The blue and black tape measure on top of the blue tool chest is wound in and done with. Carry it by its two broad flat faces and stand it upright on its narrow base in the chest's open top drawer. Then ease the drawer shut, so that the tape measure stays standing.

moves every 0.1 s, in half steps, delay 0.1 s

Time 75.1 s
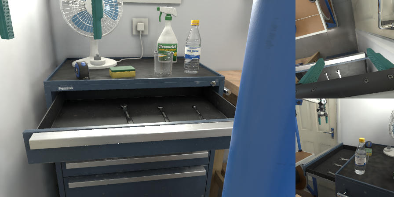C520 R473507334500600500401500483110

hold
R498502515502498501500
R492508542503496502495
R485514569504494500500
R481518590506492502492
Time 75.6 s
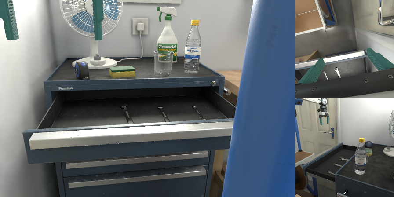C520 R471508342499600502402500481105

R478520602508490503500
R479520605510490504497
R478520602510492504500
R478520602510490504497
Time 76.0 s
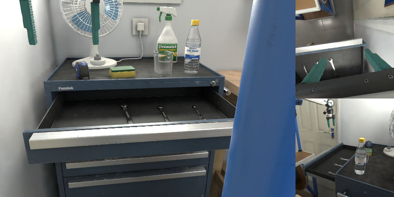C520 R466513365497600507404499474099

R477520604510490504500
R479520605510490504497
R479520605510490504500
R477520604510490504496
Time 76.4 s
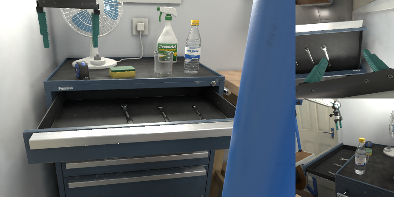C520 R461517388493599513406498466093

R477520604510492504500
R477520604510492504500
R477520604510490504500
R477520604508490503495
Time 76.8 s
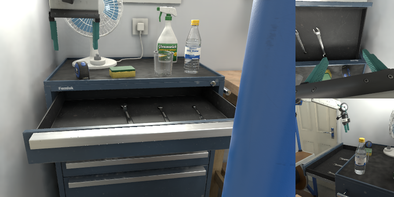C520 R456522412490598519409498459089

R477522604508492503500
R478524602510492504497
R478526602510492504500
R476528601510490504496
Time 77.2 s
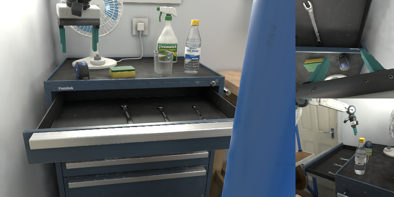C520 R452527435487596523412499453081

R477528597508490505500
R480528591508490505500
R483526575508492503500
R487518551506494502500
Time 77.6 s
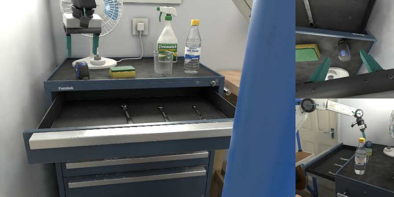C520 R447534454483595527415500447077

R492510528
hold
R500498500502500501500
hold
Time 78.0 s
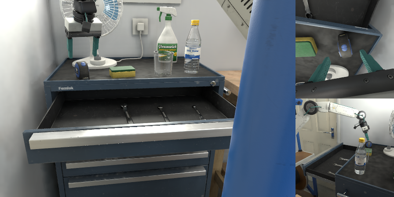C520 R446535458482594528416500446077

R500500500500500500490
R496512502
R493528507500502500483
R490546512
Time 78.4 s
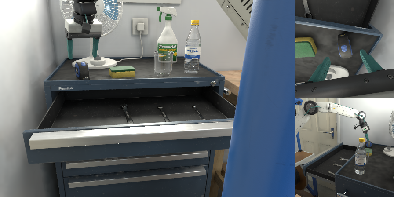C520 R445538459482594529416500446077

R487558518500500500479
R488558519
R491548514
R495534508
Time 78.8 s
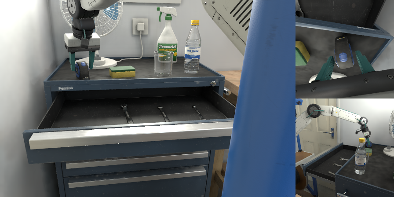C520 R443550462482594528416500446056

R495524508
R497516505
hold
hold
